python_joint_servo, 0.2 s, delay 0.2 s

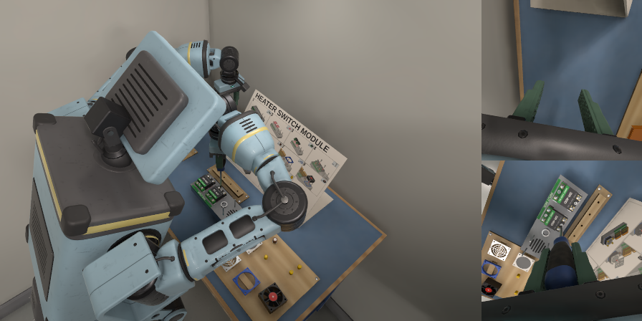R joints 131 13 -81 105 -72 97 -49, 386 8 215, 0 1 -100, 60 80 1, 29. L joints 124 43 -95 75 96 -92 122, 600 317 126, 1 0 -100, -100 0 -1, 51. Torso joints 415. Base. Camera 79 -553 973, 36 53 -76, 85 -53 4
right.servo_j([2.288, 0.228, -1.419, 1.830, -1.264, 1.693, -0.855])
right.gripper.move(0.029)
left.servo_j([2.171, 0.745, -1.663, 1.309, 1.675, -1.602, 2.127])
left.gripper.move(0.051)
torso.move(0.415)
base.move(0.000, 0.000, 0.000)

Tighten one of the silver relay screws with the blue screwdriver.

right.servo_j([2.203, 0.206, -1.340, 1.835, -1.332, 1.772, -1.781])
right.gripper.move(0.000)
left.servo_j([2.172, 0.745, -1.663, 1.308, 1.676, -1.603, 2.126])
